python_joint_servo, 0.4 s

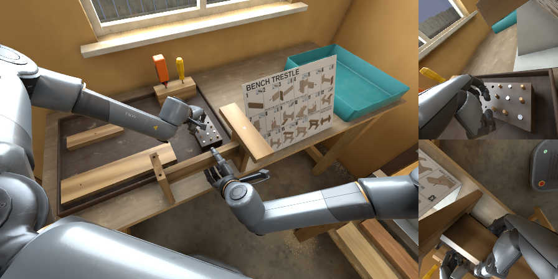R joints 65 36 -113 115 -16 -54 -75, 441 100 944, 74 67 -1, 0 -1 -100, 63, tips 17 5 124, 27 84 125, 6 84 124, -16 85 121. L joints 73 68 -112 107 20 -37 100, 583 211 904, 1 0 -100, -100 6 -1, 7, tips 17 -30 108, 25 -63 109, 6 -44 75, -13 -40 67. Torso joints 751. Base. Camera 120 21 1497, 57 17 -80, 29 -96 0
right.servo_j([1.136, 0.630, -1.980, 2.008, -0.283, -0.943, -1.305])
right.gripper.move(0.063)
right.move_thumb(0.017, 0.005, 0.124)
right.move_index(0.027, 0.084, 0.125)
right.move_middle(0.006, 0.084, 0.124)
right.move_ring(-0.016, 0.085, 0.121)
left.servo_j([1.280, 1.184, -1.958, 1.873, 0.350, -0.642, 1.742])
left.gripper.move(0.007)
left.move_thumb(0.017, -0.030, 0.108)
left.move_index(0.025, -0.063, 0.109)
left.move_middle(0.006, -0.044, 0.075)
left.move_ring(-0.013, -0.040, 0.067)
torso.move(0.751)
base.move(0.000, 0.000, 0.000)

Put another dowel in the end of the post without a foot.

right.servo_j([1.129, 0.629, -1.983, 2.001, -0.287, -0.936, -1.300])
right.gripper.move(0.048)
right.move_thumb(0.023, 0.057, 0.111)
right.move_index(0.028, 0.061, 0.122)
right.move_middle(0.003, 0.070, 0.122)
right.move_ring(-0.020, 0.079, 0.121)
left.servo_j([1.236, 1.153, -1.944, 1.828, 0.316, -0.631, 1.760])
left.move_middle(0.006, -0.044, 0.074)
left.move_ring(-0.013, -0.040, 0.068)
